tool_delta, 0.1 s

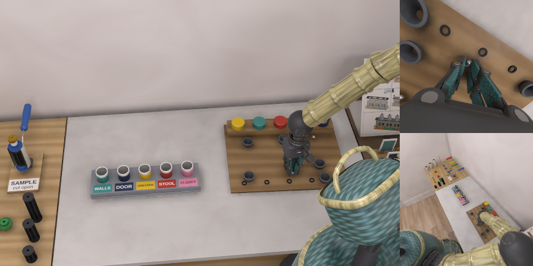R 321 1521 1180, -1 100 -1, -97 -1 -26, 15. Base. Camera 1551, 0 75 66, 100 0 0

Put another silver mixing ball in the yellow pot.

R501500490500500500497 B500500500
